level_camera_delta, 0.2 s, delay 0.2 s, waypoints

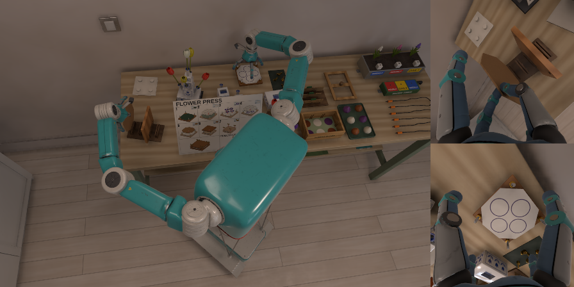R 238 1295 1138, 1 100 -2, 98 0 20, 126, tips 0 -82 117, 83 0 117, 0 83 117, -83 0 117. L -375 1190 740, 6 86 50, 99 -1 -10, 0, tips 0 4 122, 76 0 122, 0 -6 122, -77 0 121. Base. Camera 1390, 4 89 45, 100 -4 0

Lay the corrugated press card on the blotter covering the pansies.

R434412453485484514500t500500500i500500500m500500500r500500500 L538399500509465479500t500474475i499500500m500538460r501500500 B500500499
